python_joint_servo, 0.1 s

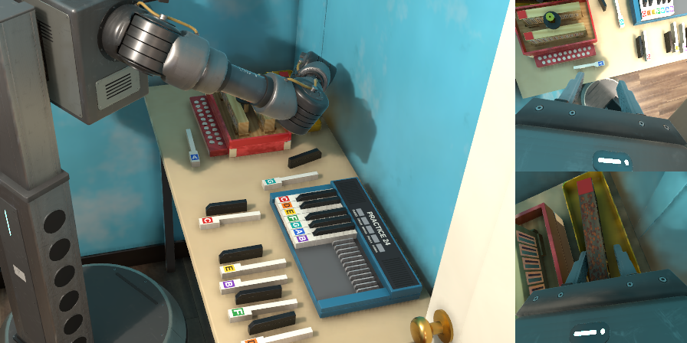R joints 52 32 -65 72 -43 -12 -123, 663 -182 34, 43 48 -76, 75 -66 0, 46. L joints 128 -16 -97 144 -55 -19 12, 262 -72 294, 23 -40 -89, -86 -52 1, 60. Torso joints 757. Base. Camera -807 -1260 1223, 61 49 -62, 65 -76 4
right.servo_j([0.912, 0.567, -1.126, 1.256, -0.754, -0.213, -2.146])
right.gripper.move(0.046)
left.servo_j([2.235, -0.271, -1.701, 2.511, -0.955, -0.340, 0.201])
left.gripper.move(0.060)
torso.move(0.757)
base.move(0.000, 0.000, 0.000)

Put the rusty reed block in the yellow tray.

right.servo_j([0.930, 0.600, -1.110, 1.328, -0.797, -0.234, -2.097])
left.servo_j([2.236, -0.273, -1.700, 2.511, -0.956, -0.340, 0.204])
